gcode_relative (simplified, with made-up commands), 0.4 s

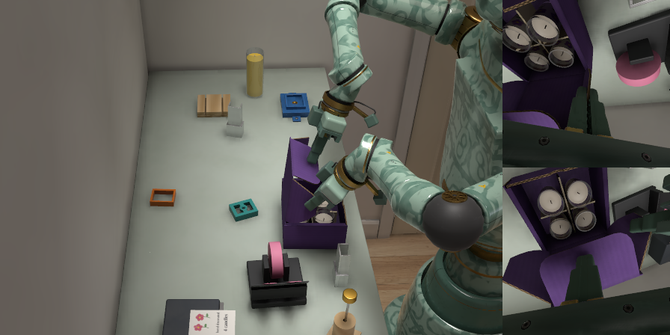R 475 -10 208, 35 20 -92, 4 97 22, 0. L 488 93 164, 49 -26 -83, 55 84 6, 2. Base. Camera 686 1130 1170, -5 -76 -65, -100 6 0

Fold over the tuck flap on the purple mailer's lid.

T1 G91 G1 X6.7 Y-0.1 Z-11.9 A0.0 B-1.3 C-0.4 S0.0
T2 G91 G1 X0.0 Y0.0 Z0.0 A0.0 B0.0 C0.0 S0.0
